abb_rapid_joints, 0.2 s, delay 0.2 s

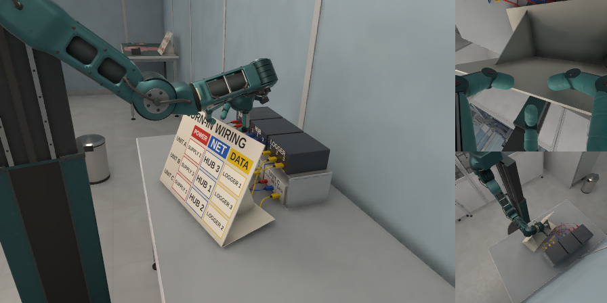R joints -83 43 62 61 -94 136, -19 498 270, -46 -25 -85, 79 -55 -26, 49, tips 0 -33 137, 28 16 136, -28 16 136. Torso joints 827. Base. Camera 755 67 596, -78 46 -42, 50 87 3
MoveAbsJ [-83.1,43.0,61.6,60.8,-93.8,135.7], vmax, fine, tool0;
g_MoveTo 48.9;
Set_thumb [0.0,-33.1,137.3];
Set_index [28.2,16.3,136.3];
Set_middle [-28.2,16.3,136.4];
Set_torso [827.4];
Set_base [0.0,0.0,0.0];

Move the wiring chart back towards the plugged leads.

MoveAbsJ [-82.1,47.9,61.8,61.5,-97.0,139.7], vmax, fine, tool0;
g_MoveTo 48.1;
Set_thumb [0.0,-32.0,136.9];
Set_index [28.2,16.7,136.2];
Set_middle [-28.0,16.1,136.5];
